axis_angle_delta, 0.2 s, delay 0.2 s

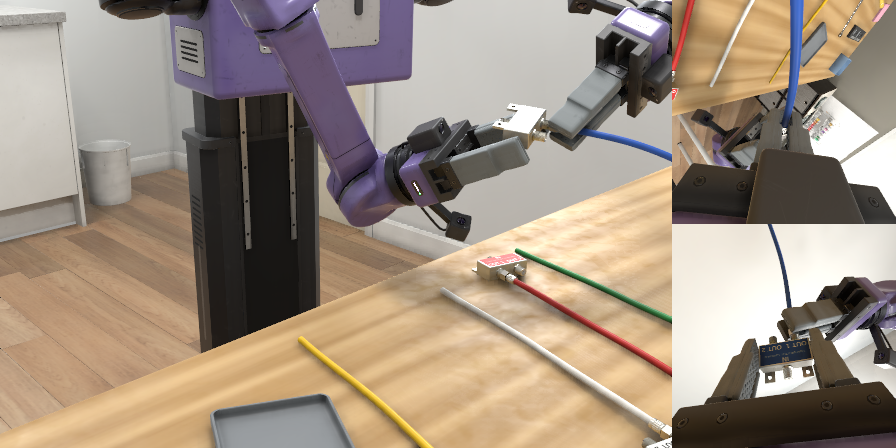R 558 -20 187, 85 33 41, -46 85 27, 54. L 590 8 200, -3 -81 -59, 38 -55 74, 11. Camera 1106 -570 362, -81 49 -33, 52 85 -1

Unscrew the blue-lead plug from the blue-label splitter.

right position: 0.5 -0.7 1.4; rotation: -0.87 -0.49 0.08 56.3; gripper: 4.4
left position: 0.0 -0.1 0.0; rotation: 0.87 0.47 -0.10 20.9; gripper: 0.0
